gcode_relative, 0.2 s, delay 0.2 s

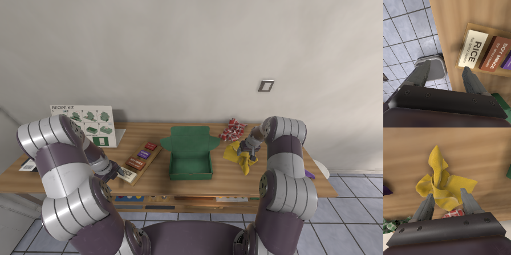R 528 -321 952, 21 0 -98, 0 100 -1, 64. L 342 395 961, 1 0 -100, 92 -40 1, 78. Base. Camera 13 1 1653, 73 0 -69, 0 -100 0

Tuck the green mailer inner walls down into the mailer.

T1 G91 G1 X2.4 Y-0.2 Z-1.4 A0.0 B0.2 C0.0 S63.7
T2 G91 G1 X2.4 Y-0.1 Z-0.8 A0.0 B0.2 C0.0 S78.5
M100 (base) 29.4 -0.8 -0.2
